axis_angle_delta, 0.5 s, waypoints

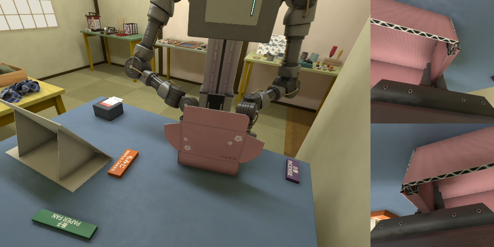R 383 -132 18, 41 -3 -91, 8 100 0, 10. L 405 109 37, 44 -3 -90, 6 100 0, 8. Base. Camera 1018 -50 586, -83 -10 -55, -16 99 6

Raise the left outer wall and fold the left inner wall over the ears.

right position: 0.2 0.1 -1.5; rotation: -0.08 -0.99 0.10 2.1; gripper: 0.9
left position: 0.0 0.2 -2.3; rotation: -0.14 0.99 0.00 0.5; gripper: 0.9
base: 0.0 0.0 0.0
